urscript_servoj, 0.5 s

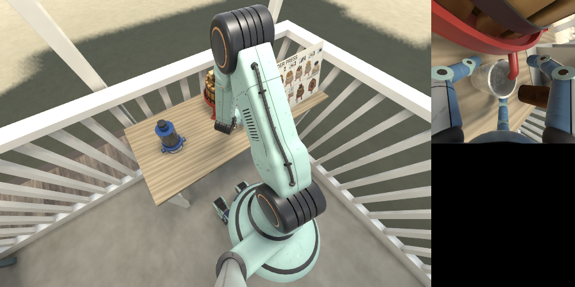R joints 8 39 131 49 -53 64, 417 -224 58, 43 -68 -59, -62 -70 36, 82, tips 0 -48 147, 44 25 147, -42 24 146. Torso joints 246. Base. Camera 28 175 714, 39 -25 -89, -54 -84 0
servoj([0.1460, 0.6788, 2.2933, 0.8590, -0.9177, 1.1189])
rq_move(107)
set_thumb([0.000, -0.048, 0.147])
set_index([0.044, 0.025, 0.147])
set_middle([-0.042, 0.024, 0.146])
set_torso([0.246])
set_base([0.000, 0.000, 0.0000])

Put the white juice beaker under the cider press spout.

servoj([0.0849, 0.5139, 2.3945, 0.9640, -0.8883, 1.0455])
rq_move(110)
set_thumb([0.000, -0.049, 0.147])
set_index([0.041, 0.024, 0.147])
set_middle([-0.043, 0.025, 0.146])
set_base([0.000, 0.000, -0.0006])
